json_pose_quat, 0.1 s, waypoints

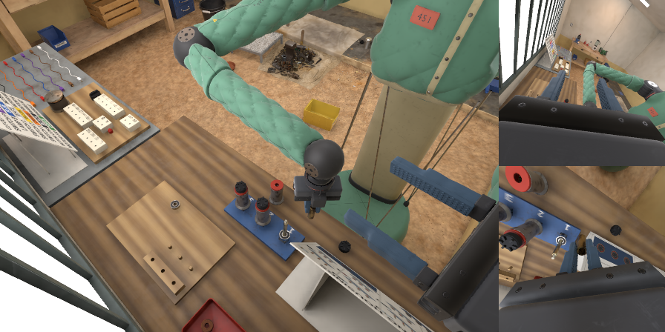R 622 -50 160, 0 0 -100, -61 79 0, 17. L 839 94 637, -18 -98 -10, -95 15 26, 60. Base. Camera 1029 100 888, -45 -41 -79, -62 78 -5
{"right": {"position": [0.622, -0.050, 0.160], "rotation": [0.003, -0.324, 0.946, 0.002], "gripper": 0.017}, "left": {"position": [0.839, 0.094, 0.637], "rotation": [0.569, 0.545, -0.501, 0.357], "gripper": 0.060}, "base": [0.000, 0.000, 0.000]}

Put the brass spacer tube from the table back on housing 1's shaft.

{"right": {"position": [0.640, -0.062, 0.181], "rotation": [0.003, -0.324, 0.946, 0.000], "gripper": 0.000}, "left": {"rotation": [0.569, 0.545, -0.502, 0.357]}, "base": [0.000, 0.000, 0.001]}
